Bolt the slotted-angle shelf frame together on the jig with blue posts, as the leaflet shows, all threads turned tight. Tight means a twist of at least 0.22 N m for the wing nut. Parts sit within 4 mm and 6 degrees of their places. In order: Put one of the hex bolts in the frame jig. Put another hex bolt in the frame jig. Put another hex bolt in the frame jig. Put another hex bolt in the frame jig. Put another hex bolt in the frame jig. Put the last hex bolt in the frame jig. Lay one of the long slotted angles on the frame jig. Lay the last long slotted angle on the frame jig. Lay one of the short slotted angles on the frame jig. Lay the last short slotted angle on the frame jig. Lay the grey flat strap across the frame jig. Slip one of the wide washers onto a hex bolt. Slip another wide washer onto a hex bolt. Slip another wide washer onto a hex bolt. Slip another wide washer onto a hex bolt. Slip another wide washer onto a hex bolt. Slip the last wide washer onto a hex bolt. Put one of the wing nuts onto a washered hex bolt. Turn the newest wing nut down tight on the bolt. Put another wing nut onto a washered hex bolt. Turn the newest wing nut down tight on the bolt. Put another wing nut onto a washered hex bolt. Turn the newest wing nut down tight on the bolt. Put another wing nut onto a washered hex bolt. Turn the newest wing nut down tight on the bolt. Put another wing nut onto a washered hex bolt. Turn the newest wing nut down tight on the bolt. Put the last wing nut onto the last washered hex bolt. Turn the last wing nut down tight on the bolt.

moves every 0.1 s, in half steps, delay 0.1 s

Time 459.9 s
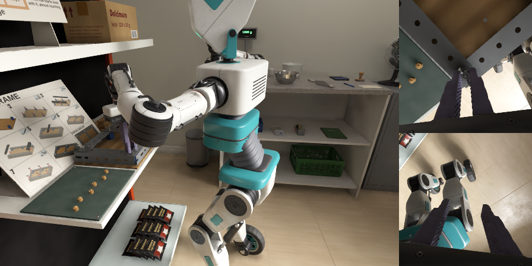C524 R532584575515596475586500551056e588545615 L439596430500600501573499568015e474545365

L501500498499608502500
L501500498498608499500
L501500498498610499500
L501500498500610500500
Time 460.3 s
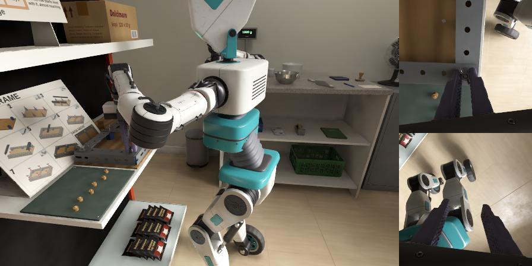C524 R532584575515596475586500551056e588545615 L439596430500600500600500494015e474546365

L501500498499608502500
L499500497499608502500
L498500499500608500500e495508502
L498500499500608500500
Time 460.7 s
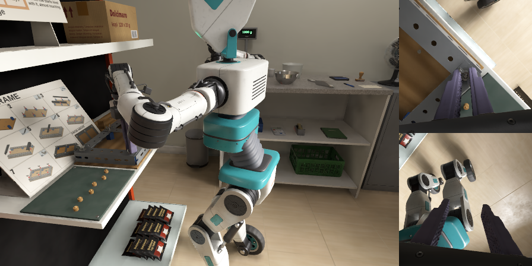C524 R532584575515596475586500551056e588545615 L439596430500600500564500423015e474546365

L498500499499608502500
L498500499499608502500
L498500499500608500500
L498500499500608500500
